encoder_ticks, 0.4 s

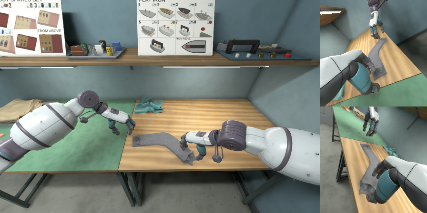R joints 82 65 -74 129 54 -50 23, 575 -159 846, 2 1 -100, 72 70 2, 62, tips 21 17 153, 30 99 154, 6 99 155. L joints 72 52 -45 102 92 -73 -46, 679 207 879, 1 -3 -100, -15 99 -3, 44, tips 21 -26 153, 30 -91 155, 6 -90 155. Torso joints 435. Base. Head 0 37. Camera 223 0 1404, 80 0 -60, 0 -100 0
2977,2789,1208,3511,2659,1479,2315,62,21,17,153,30,99,154,6,99,155,2870,2634,1531,3208,3096,1221,1529,44,21,-26,153,30,-91,155,6,-90,155,435,0,0,2048,2048,2470

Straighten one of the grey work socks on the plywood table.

2958,2780,1203,3495,2640,1499,2308,67,21,15,153,30,102,154,6,102,155,2870,2634,1531,3208,3096,1221,1529,45,22,-25,153,30,-91,155,6,-90,155,435,0,0,2048,2048,2470
